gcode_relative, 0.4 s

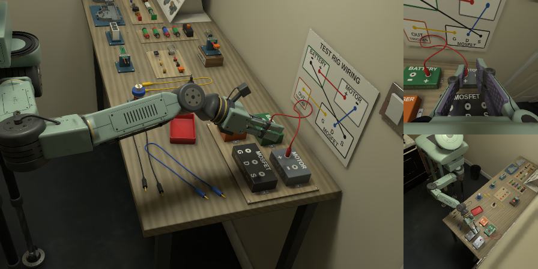R 835 -325 149, 91 -14 -38, -8 -98 16, 21. Base. Camera 357 -1057 811, 28 72 -64, 95 -29 9

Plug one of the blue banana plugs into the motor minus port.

G91 G1 X-32.9 Y-8.1 Z34.5 A-23.2 B19.2 C10.0 S21.5
